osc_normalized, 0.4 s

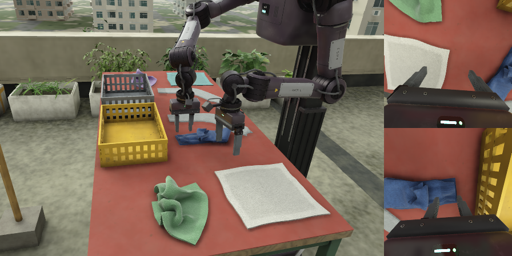R 454 28 853, 0 -1 -100, 100 -2 0, 43. L 362 254 902, 0 10 -100, 14 -99 -10, 104. Base. Camera 723 1012 1391, -26 -85 -47, -96 27 5

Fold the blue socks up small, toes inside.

[0.000, 0.031, -0.030, -0.001, 0.001, 0.025, 0.22, 0.000, 0.018, 0.003, 0.001, 0.010, -0.062, -1.00, 0.000, 0.000, 0.000]
